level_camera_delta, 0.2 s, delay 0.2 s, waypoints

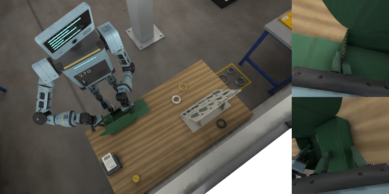R -436 1355 311, 51 86 -1, -77 45 -46, 56. L -221 1406 394, 33 78 -53, -85 0 -52, 2. Base. Camera 1435, -7 93 37, 100 7 0

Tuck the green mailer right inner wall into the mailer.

R507517499484503512500 L500503500500500499498 B500501500
